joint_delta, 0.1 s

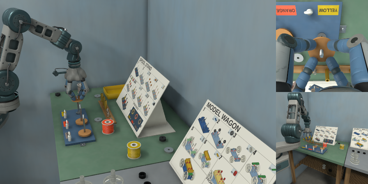R joints 11 -44 14 115 0 51 -24, 513 157 913, 1 0 -100, 55 84 1, 35, tips 0 -28 156, 27 0 156, 0 25 155, -26 0 155. Torso joints 570. Base. Camera 698 -1315 1544, 8 92 -39, 100 -9 0

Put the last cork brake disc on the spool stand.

R500500507504500490500485t500505498i491500497m500494498r509500497
